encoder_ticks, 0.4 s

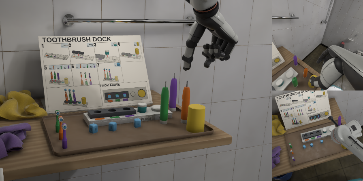R joints -12 -23 113 -71 98 83, 471 -73 1022, 36 -1 -93, -2 -100 0, 41, tips 22 23 176, 21 110 178, 9 61 105, -14 57 94, -30 56 85. Torso joints 288. Camera -197 671 1190, 77 -58 -26, -60 -80 3
1914,1786,3335,1239,3162,2995,41,22,23,176,21,110,178,9,61,105,-14,57,94,-30,56,85,288

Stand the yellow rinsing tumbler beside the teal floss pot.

1895,1789,3457,1245,3115,3150,41,22,23,176,21,110,178,9,62,105,-14,57,94,-31,56,84,288
